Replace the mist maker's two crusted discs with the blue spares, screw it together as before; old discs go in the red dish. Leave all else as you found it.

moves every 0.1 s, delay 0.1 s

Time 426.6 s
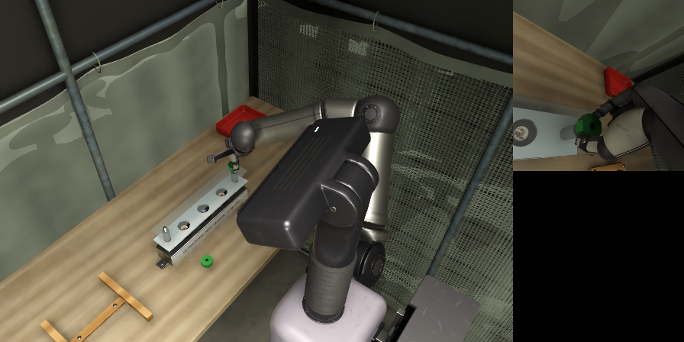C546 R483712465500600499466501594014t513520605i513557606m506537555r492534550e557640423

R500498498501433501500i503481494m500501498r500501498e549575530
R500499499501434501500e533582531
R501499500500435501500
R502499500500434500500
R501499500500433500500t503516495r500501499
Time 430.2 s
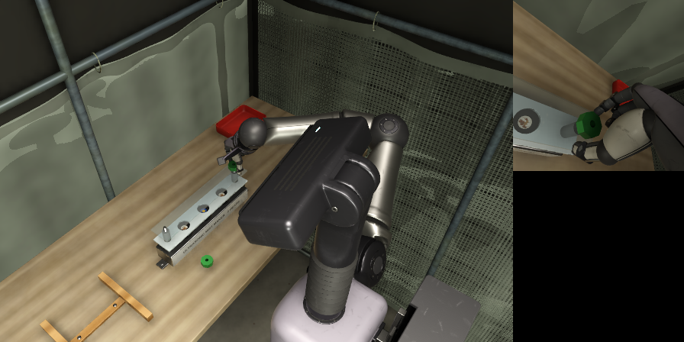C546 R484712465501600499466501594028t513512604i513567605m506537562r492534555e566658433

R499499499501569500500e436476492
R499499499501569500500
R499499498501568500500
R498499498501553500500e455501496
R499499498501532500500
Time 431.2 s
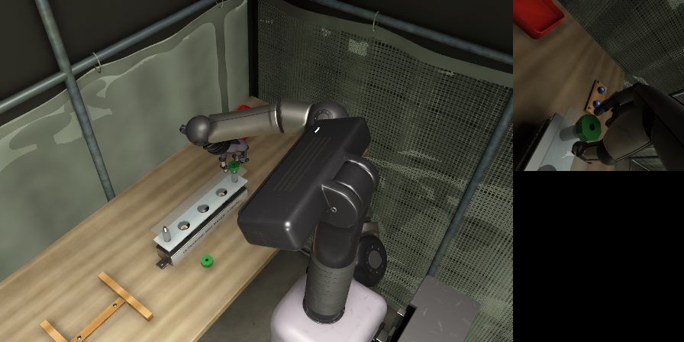C546 R483711465499600500579500561028t513512604i513567605m506537562r492534555e535648430

R500499499500498500500t500512500i500488500
R500499499500491500500t500512500i500488500
R500499499500473500500t500511500i501488500
R500499499500455500500t500501499i500497499e538499504
R500499499500441500500t500507498i501491497m500500499r500500499
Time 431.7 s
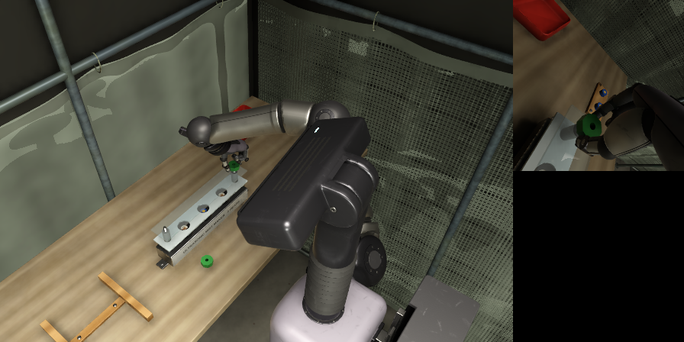C546 R483711465500600500573500569016t513520605i512558606m506537562r492534555e537648430

R500500499500436500500t501514496i503485495m500500497r500500497
R500499498501434500500t501518495i503483495e562522508
R500499498501434500500t501519495i503483495m500500497
R499499498501434500500t500518495m500500497r500500498
R499499498501433500500r500500498e551555510
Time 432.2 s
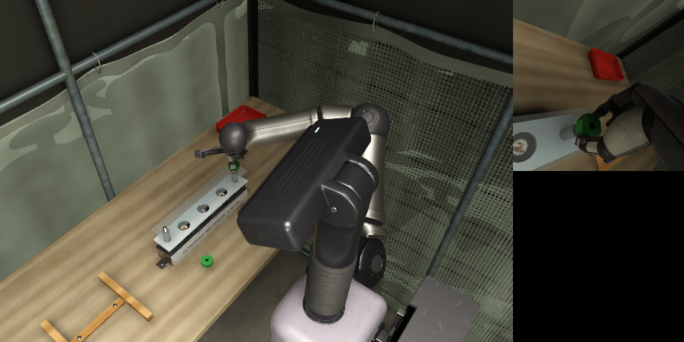C546 R483712465500600499494501600015t514520604i513557605m506537559r492534552e559653432

R499499498501433501500m500500497r500500498e543561509
R500499498501434501500
R501499499501434501500t502517495m500500498r500500498
R501499499501434500500m500500498
R501499499500434500500
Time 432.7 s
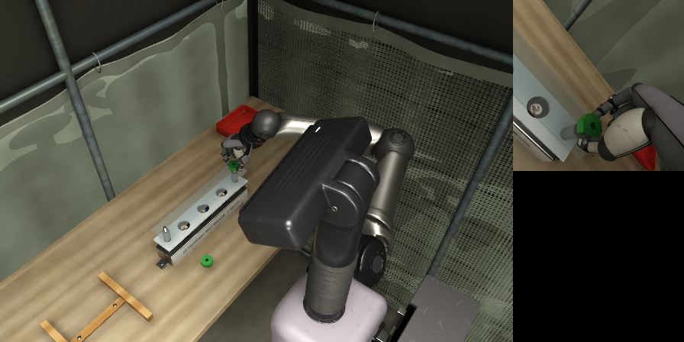C546 R483712465500600500416500554014t512521604i513558606m506537555r492534550e575672435

R500499499500433501500t503516496i502481494m500501498r500501498
R500499499500433501500
R500499499500433501500
R499498498500433501500
R499498498500439501500t501515496r500501500
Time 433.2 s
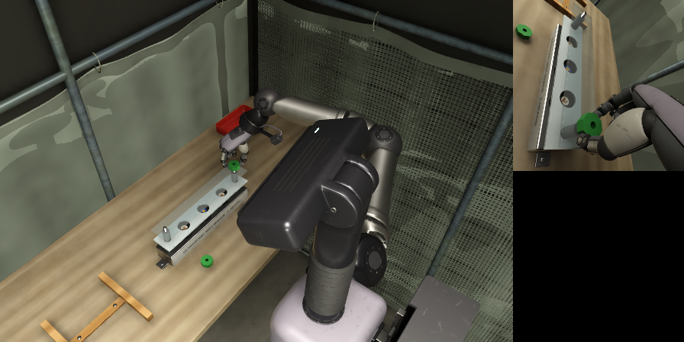C546 R483712466500600500407501465014t513522604i513559606m506538553r492535547e567671438

R499497498499457500500
R500497498499477500500
R500497498
hold
hold
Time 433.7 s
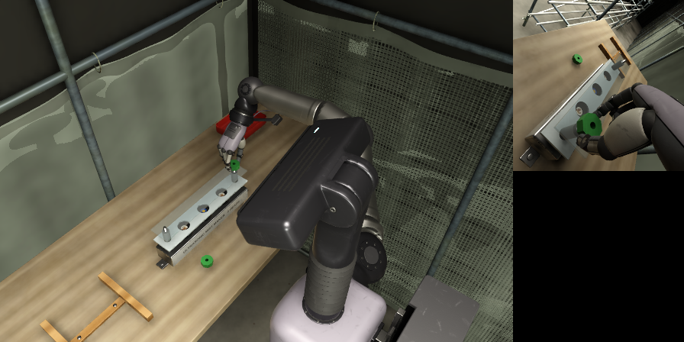C546 R483711465499600500440499420014t513521604i513558606m506538553r492536547e553668440

hold
hold
hold
R501490497500501500500
R505484495500504500500
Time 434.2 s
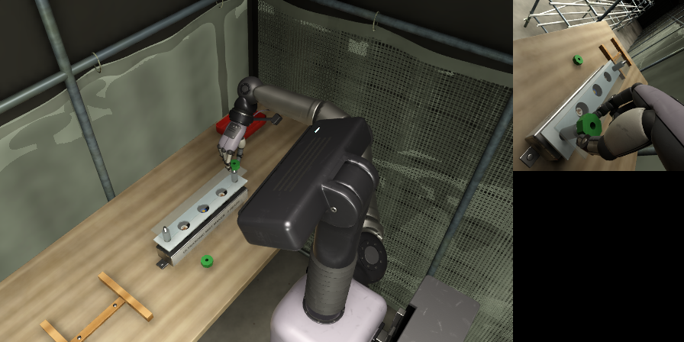C546 R483711465500600500440499420015t513521604i513558605m506538553r492536547e552668440

R515486487501514500500
R526497478500526499500e560518492
R537513468500539499500
R541528462500548500500
R534540464500551501500
